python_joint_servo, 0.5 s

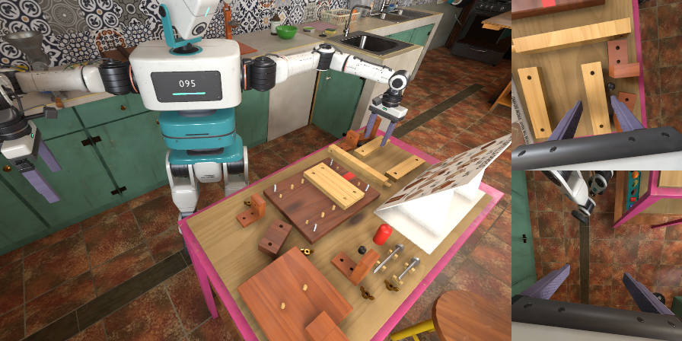R joints 100 85 -85 121 -81 103 -77, 340 -390 175, 0 0 -100, 92 40 0, 128. L joints 91 126 -96 77 91 -85 70, 64 743 67, 1 0 -100, -87 -50 -1, 68. Torso joints 381. Base. Camera 882 137 678, -73 8 -68, 9 100 1
right.servo_j([1.752, 1.487, -1.487, 2.112, -1.420, 1.790, -1.339])
right.gripper.move(0.128)
left.servo_j([1.585, 2.202, -1.670, 1.338, 1.592, -1.481, 1.226])
left.gripper.move(0.068)
torso.move(0.381)
base.move(0.000, 0.000, 0.000)

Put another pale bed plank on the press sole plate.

left.servo_j([1.580, 2.198, -1.670, 1.325, 1.588, -1.481, 1.233])
